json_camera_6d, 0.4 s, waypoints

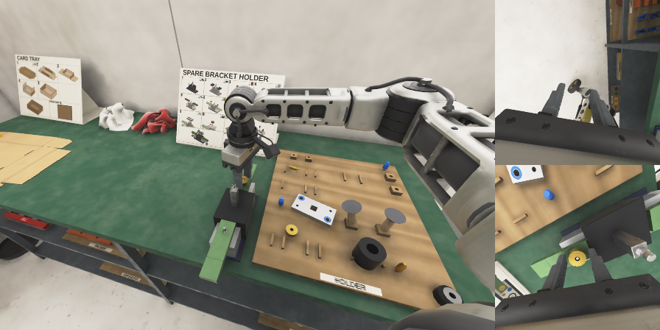R -12 37 521, 0 76 64, -48 56 -67, 39. L -501 219 179, 0 77 64, 61 -51 60, 44. Base. Head -20 40. Camera 1261, 0 -76 -65
{"right": {"position": [-0.012, 0.037, 0.521], "rotation": [0.876, 0.311, -0.367, -0.482, 0.565, -0.670], "gripper": 0.039}, "left": {"position": [-0.501, 0.219, 0.179], "rotation": [-0.790, -0.392, 0.471, 0.613, -0.510, 0.604], "gripper": 0.044}, "base": [0.000, 0.000, 0.000], "head": [-0.350, 0.701]}

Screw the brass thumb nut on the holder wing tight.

{"right": {"position": [-0.012, 0.037, 0.521], "rotation": [0.875, 0.313, -0.370, -0.485, 0.563, -0.669], "gripper": 0.020}, "left": {"position": [-0.501, 0.219, 0.179], "rotation": [-0.790, -0.392, 0.471, 0.613, -0.510, 0.604], "gripper": 0.044}, "base": [0.000, 0.000, 0.000], "head": [-0.349, 0.701]}
